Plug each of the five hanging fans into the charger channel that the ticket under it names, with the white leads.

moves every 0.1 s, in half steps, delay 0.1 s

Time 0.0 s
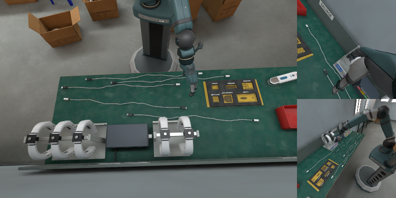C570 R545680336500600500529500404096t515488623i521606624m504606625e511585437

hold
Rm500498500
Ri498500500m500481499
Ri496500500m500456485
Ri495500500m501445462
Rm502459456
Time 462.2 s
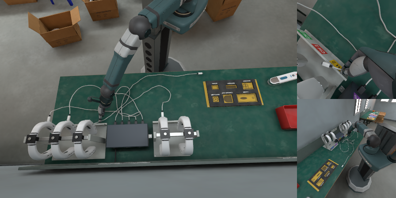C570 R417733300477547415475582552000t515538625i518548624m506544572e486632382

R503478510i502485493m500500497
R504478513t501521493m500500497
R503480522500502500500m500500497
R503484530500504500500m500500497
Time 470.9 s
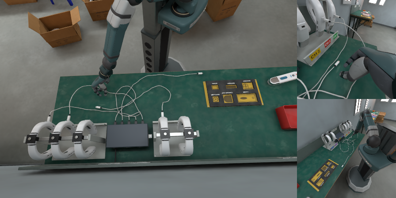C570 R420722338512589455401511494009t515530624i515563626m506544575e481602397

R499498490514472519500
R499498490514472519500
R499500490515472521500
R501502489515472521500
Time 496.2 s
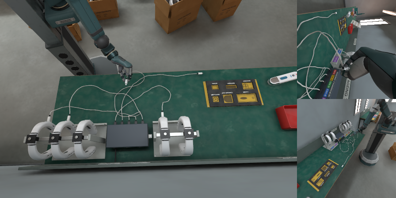C570 R454696349499571430599490488002t513535624i516558625m507545565e399580415

B426500498
B428500499
B429500497
B431500497
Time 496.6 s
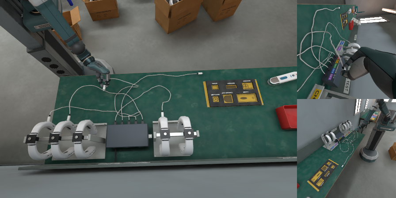C570 R427696341498571430599490488002t513535624i516558625m507545565e377580409

B436500497
B440500497
B445500498
B450500498
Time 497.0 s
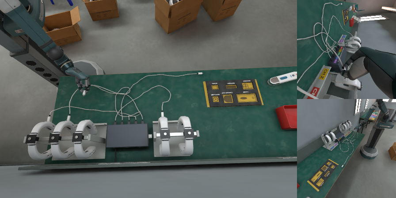C570 R397696333498571430599490487002t513535624i516558625m507545565e344580400

B456500498
B463500498
B471500499
B479500499
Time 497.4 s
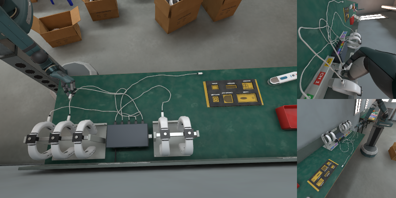C570 R381696329497571430599490486002t513535624i516559625m507545565e328580396

B487500500
hold
hold
hold
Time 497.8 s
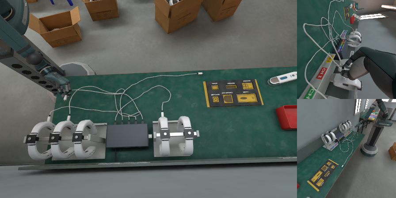C570 R377696328497571430599490486002t513535624i516559625m507545565e324580395

hold
hold
R536500510504496499500 B500500500
R576498520506490498500
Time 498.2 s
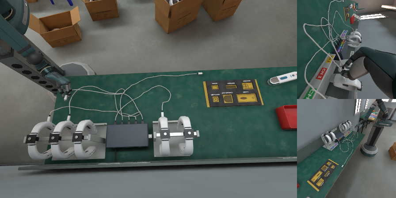C570 R378696328497571430599490486002t513535624i516559625m507545565e324580395

R596498525508488500500
R589498523508490500500t502507498i501493498
R555498516
Rt502506498i501494498m500500499
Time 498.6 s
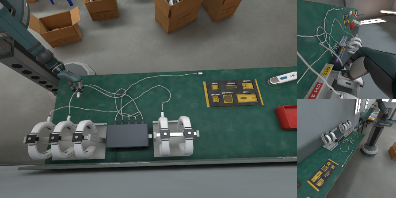C570 R397696332503575434599490493002t513535624i516559625m507545565e331583398

hold
R501500504500500500500
hold
hold
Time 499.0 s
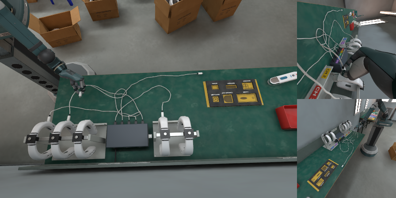C570 R397696333503575434599490494002t513535624i516558625m507545564e331583398

R500500500 B495500498
B483500493
B469500486
R493496498499500498500 B461501482
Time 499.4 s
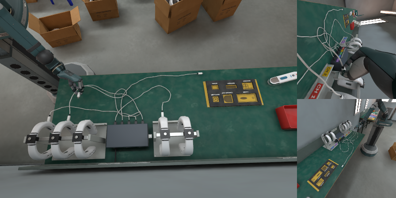C570 R393696331502575434599490493002t514535624i516558625m507545564e328583397

B465501483
B478500490
hold
hold
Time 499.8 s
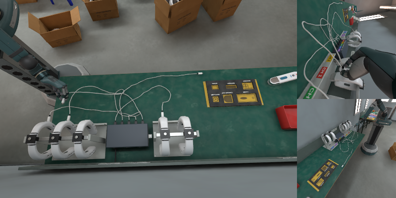C570 R375696323500575434599489489002t514535624i516558625m507545564e313583391

R502502499
Rt500506498m500500501
hold
hold
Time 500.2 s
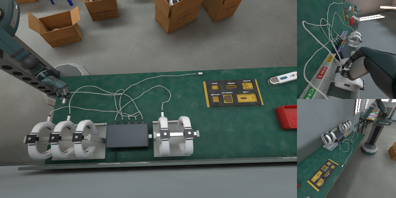C570 R376696323500575434599489489002t514535624i516559625m507545564e313583391

hold
hold
hold
hold
hold
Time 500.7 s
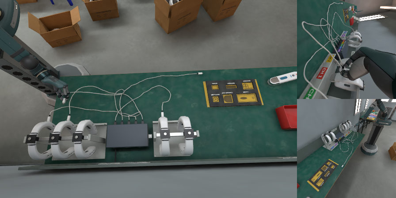C570 R376696323500575434599490489002t513535624i516559625m507545565e313583391

hold
hold
hold
hold
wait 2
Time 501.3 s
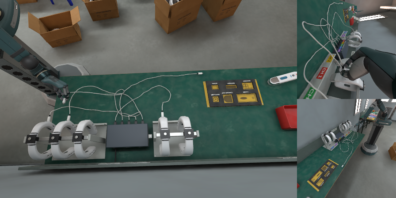C570 R376696323500575434599490489002t513535624i516559625m507545565e313583391

hold
hold
hold
hold
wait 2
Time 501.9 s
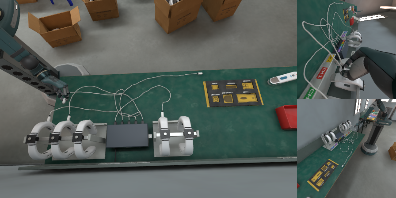C570 R376696323500575434599490489002t513535624i516559625m507545565e313583391

hold
Rt499505499i501493498
hold
hold
hold
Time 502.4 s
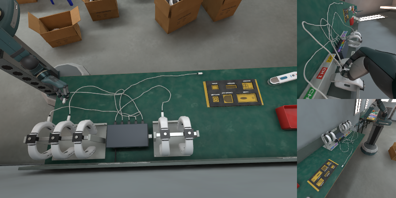C570 R376696323500575434599490489002t512535624i516558625m507545565e313583391

R537504503498494501500t501508498i501493498
R571508507496488501500t501509497i501492497m500500499
R588510508494486502500i501491497
R590508507494486500500t502509498
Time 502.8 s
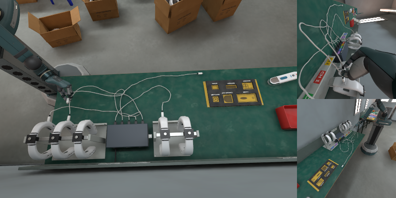C570 R383697323503574433599490493002t512535624i516558625m507545564e316585392

R588508508496486499500t502511497i502489496m500500499
R585508505496488499500t502513496i502487495
R572510490496492499500t503515495i503485495
R554512471t503517494i503484494
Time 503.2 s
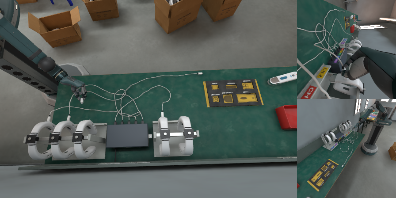C570 R402699324509572431599490503001t512535624i516558625m507545563e324594392

R533512458497500499500t503519493i503482492
R517510455497504499500t504520493i503481492
R507510454500506500500i503481492
R502508453500506500500t504513496i501488495
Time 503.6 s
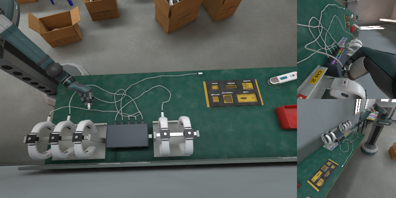C570 R410702315509570430599490503000t511536623i520557625m507545563e327604388

R501506458t505507498i497493497m500500499
R502504466500504500500t506508498
R501502475
R500498481499502498500
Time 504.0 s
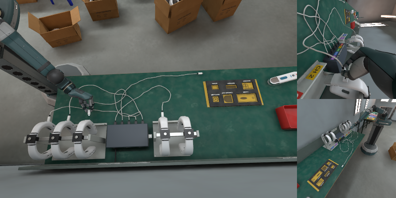C570 R410703307506571430600491500001t512535624i516558625m507545562e327609386

hold
hold
R500500500
R500500500
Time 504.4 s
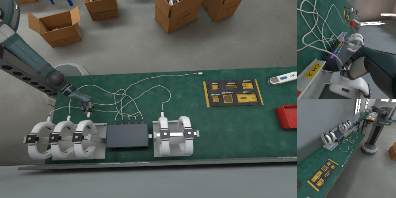C570 R410703305506570429599490499002t514535624i516558625m507545562e327610385

hold
R501500496
R500498492500500500500
R499498490
R500500492500500500500
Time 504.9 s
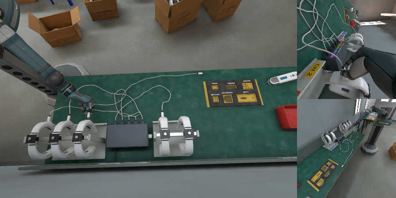C570 R410703303506570429599490498002t514535624i516558625m507545562e327611384

R500500494
R501500497500500500500
R500500500t501509497
hold
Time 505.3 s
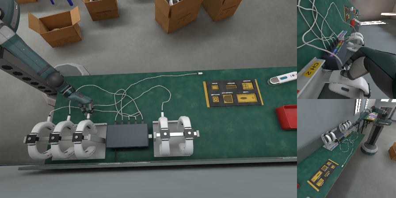C570 R410703302506570429599490498002t514535624i516558625m507545562e327611384

hold
hold
R499500498
R499500496
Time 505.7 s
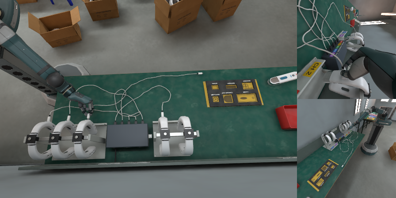C570 R410703302506570429599490498002t513535624i516558625m507545562e327612384

R499500496
R499500496500500500500
R500500494
hold
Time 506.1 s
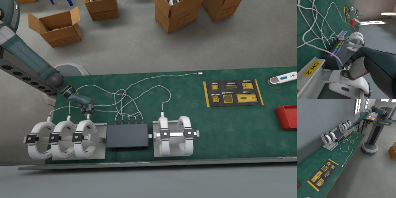C570 R410703302505570429600490498002t513535624i516558625m507545562e327612384

Rt501510497i501491497
R499498498t501512496i502489496
Rt501514495i502487495
Rt502516494i503485494
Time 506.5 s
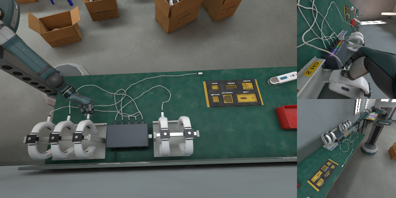C570 R410703302505570429600490498001t513535624i516558625m507545562e327612384

Rt502518494i503483494
Rt502520493i503481493
R501500496t503520493i503481492
R500498494
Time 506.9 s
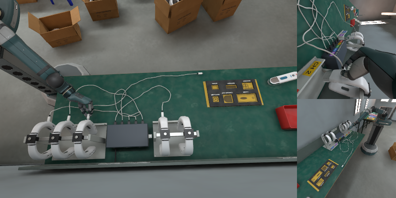C570 R410703302505570429600490498001t513536624i516557625m507545562e327612384

R500498494497500499500
R501496496496498499500
R499498498491496499500
R499498498487494498500
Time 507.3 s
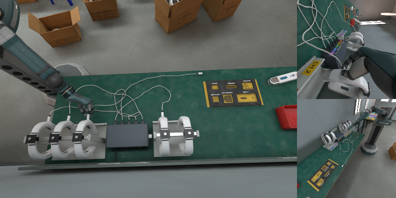C570 R410702301506569428599490499000t514536624i520557625m507545562e326612383

R499500498482494497500
R499500498480494498500
R497502499480494498500
R499504498480494498500
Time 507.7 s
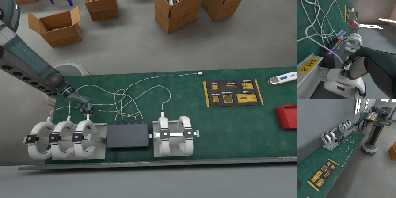C570 R409702301509561421599489503000t513536624i520557625m507545562e327612384

R499504498478494496500t504520492
R499504498476494497500
R499502498483496499500
R501500497491498499500
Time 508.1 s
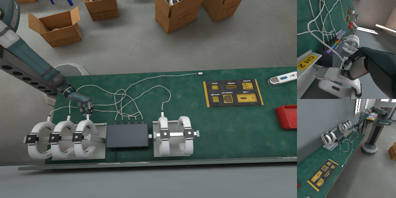C570 R409702301514548413599488509000t514536624i520557625m507545562e327614383

R501498497
Rt505520493
Rt506522492i500480491m500500501
Rt507532485i502471484
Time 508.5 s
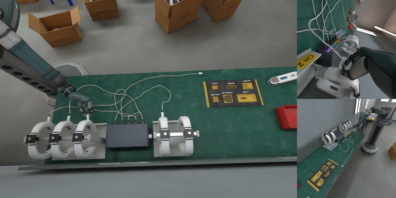C570 R409703301515545412599488510000t514536624i520557625m507545562e327615383

R503496495t507534483i504470483
R504496492
hold
R504496492
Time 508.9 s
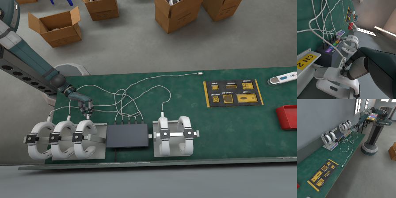C570 R410702301515545412599488511000t516535624i516556625m507545563e328615383

hold
R501496491
R501496489t502533483
hold
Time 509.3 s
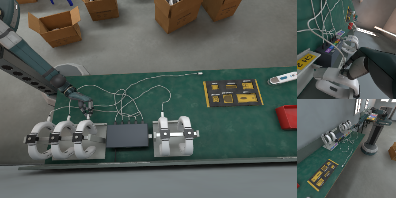C570 R410702301515545412599488511000t518536624i516557625m507545563e328616383

hold
R503498489t501533484
R502498487t501535482i507466480
R502498485t501536481i508465479
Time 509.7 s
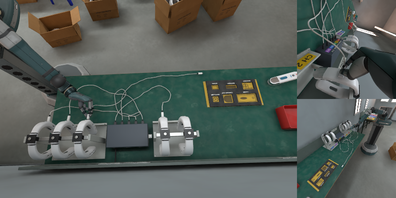C570 R410702301515545412599488511000t518536624i516557625m507545563e328616383

R501498483
R501498483500502500500
R500498481t503537480
hold
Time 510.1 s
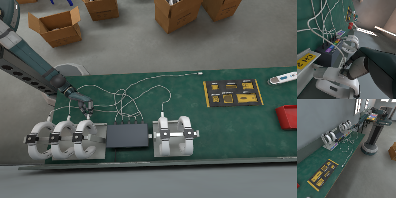C570 R410702301514546412599488510000t518537624i516557625m507545563e328616383

R500498481
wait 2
R500500481t502537479i508463477
R500500479t502539478i508462476
R502500479
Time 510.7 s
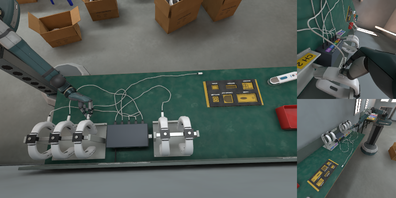C570 R410702300514546412599489510000t519537623i516557625m507545563e327616383

R502498479i508462476
R501498477
hold
hold
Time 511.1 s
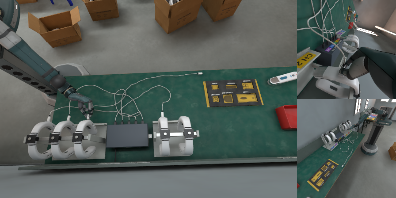C570 R410702298514545412599488509000t520537623i516557625m507545563e327617382

hold
hold
hold
R499502490
hold
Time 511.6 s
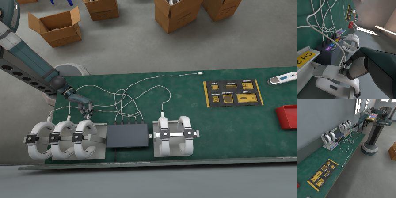C570 R410702298514545412599488510000t520537623i516557625m507545563e327617382

Rt501534482i507467481
R500502494t500531485i506470484
R501502496t500528487i506472486
Rt499527488i505474487
R499502498495498504500t499525489i505475488
R499502498487494510500
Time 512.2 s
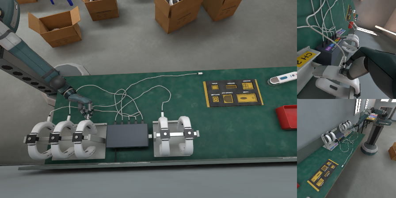C570 R410702298514545412599489510000t519536624i516557625m507545563e327617382

R501502497483492514500t500524490i505476489
R501502497484492515500
R501502497482492516500t499523490i504477489
R501502497481492514500
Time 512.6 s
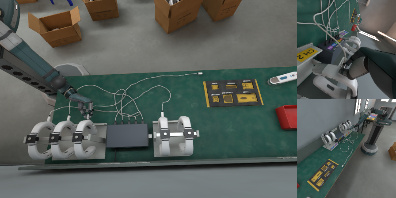C570 R410702298514536408599500516000t520536624i516557625m507545563e328617383

R501502497488494510500i504477490
R501500497495498506500t499523491
hold
hold
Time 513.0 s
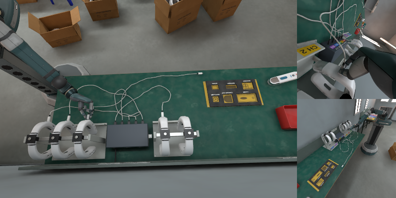C570 R410702298515531406598508518000t519536624i517558625m507545563e328618383

R503496495
hold
R503494495502500499500
R503494495
